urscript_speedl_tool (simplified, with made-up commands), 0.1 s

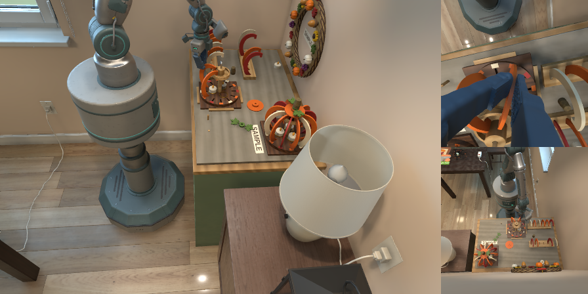R -35 787 1115, 4 100 0, 41 -2 91, 5. Base. Camera 1755, 5 77 63, 100 -6 0

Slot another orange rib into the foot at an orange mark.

speedl(in_tool([0.000, 0.000, 0.000, 0.00, 0.00, 0.00]), a=5)
rq_move(199)
set_base([0.000, 0.000, 0.00])
